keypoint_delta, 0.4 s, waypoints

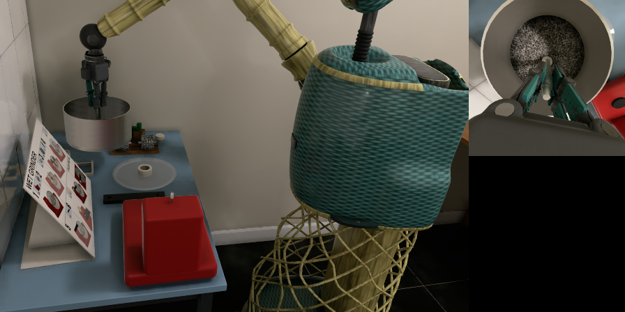R -442 585 1411, 0 100 0, 82 0 -58, 15. Base. Camera 861, 5 47 88, 100 -9 0

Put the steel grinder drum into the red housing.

R595492382513501491489501508 B500500500
